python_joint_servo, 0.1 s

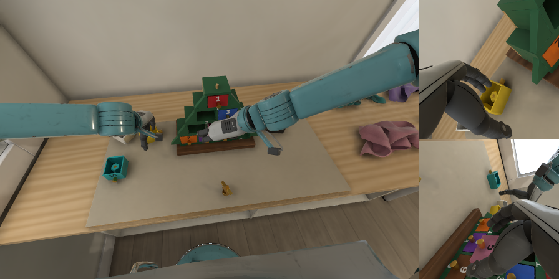R joints 118 36 -133 121 32 -20 25, 472 -75 890, 50 0 -87, -3 100 -1, 75, tips 15 2 125, 21 92 125, 4 92 126. L joints 98 39 -111 112 40 -68 81, 527 162 854, 2 13 -99, -99 11 0, 76, tips 15 -1 124, 22 -92 126, 4 -92 125. Torso joints 267. Base. Camera 157 -8 1312, 59 -7 -81, -12 -99 0
right.servo_j([2.059, 0.621, -2.327, 2.118, 0.562, -0.346, 0.444])
right.gripper.move(0.075)
right.move_thumb(0.015, 0.002, 0.125)
right.move_index(0.021, 0.092, 0.125)
right.move_middle(0.004, 0.092, 0.126)
left.servo_j([1.703, 0.675, -1.934, 1.958, 0.695, -1.185, 1.419])
left.gripper.move(0.076)
left.move_thumb(0.015, -0.001, 0.124)
left.move_index(0.022, -0.092, 0.126)
left.move_middle(0.004, -0.092, 0.125)
torso.move(0.267)
base.move(0.000, 0.000, 0.000)

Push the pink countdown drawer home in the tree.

right.servo_j([2.038, 0.719, -2.337, 2.210, 0.496, -0.386, 0.429])
right.gripper.move(0.076)
right.move_thumb(0.015, 0.001, 0.124)
left.servo_j([1.654, 0.610, -1.867, 1.758, 0.753, -1.241, 1.612])
left.move_thumb(0.015, -0.002, 0.124)
